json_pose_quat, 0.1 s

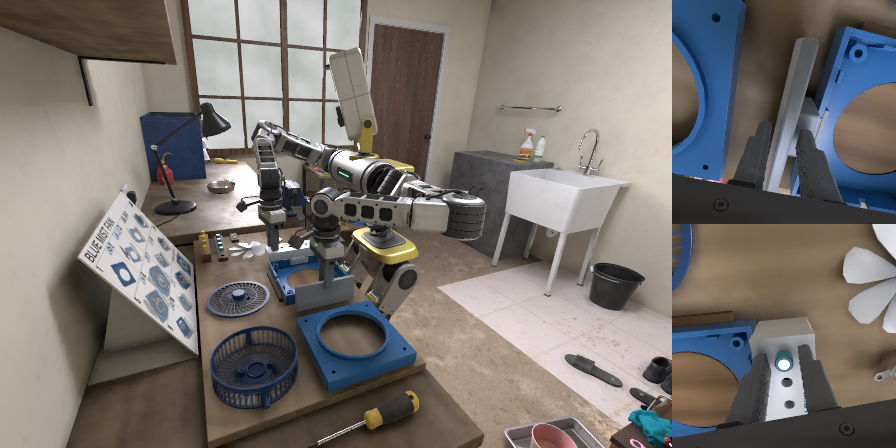R 381 64 90, -1 0 -100, 12 -99 0, 26. L 312 320 87, -1 0 -100, -2 -100 0, 24. Base. Camera 590 959 514, -40 -84 -36, -91 42 3
{"right": {"position": [0.381, 0.064, 0.090], "rotation": [0.000, 0.998, 0.059, -0.003], "gripper": 0.026}, "left": {"position": [0.312, 0.320, 0.087], "rotation": [0.001, 1.000, -0.008, -0.005], "gripper": 0.024}, "base": [0.000, 0.000, 0.000]}

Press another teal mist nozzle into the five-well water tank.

{"right": {"position": [0.381, 0.064, 0.095]}, "left": {"rotation": [0.000, 1.000, -0.008, -0.005]}}
